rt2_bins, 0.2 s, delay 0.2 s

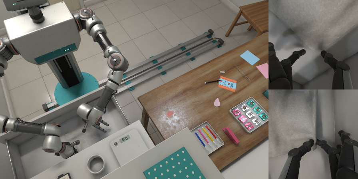R 684 -157 649, 17 26 -95, 99 -5 16, 0, tips 0 -5 146, 23 77 145, 0 11 148, -23 78 145. L 549 5 631, -2 1 -100, -75 -66 1, 43, tips 0 31 145, 23 -103 129, 0 -30 147, -23 -102 129. Base. Camera 1050 36 1857, -42 25 -87, 50 87 1

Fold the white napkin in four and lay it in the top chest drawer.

0 128 128 128 128 128 128 255 128 128 128 128 128 128 128 128 128 128 128 128 130 127 127 126 129 113 168 128 128 128 128 128 128 128 128 128 128 128 128 128 128 128
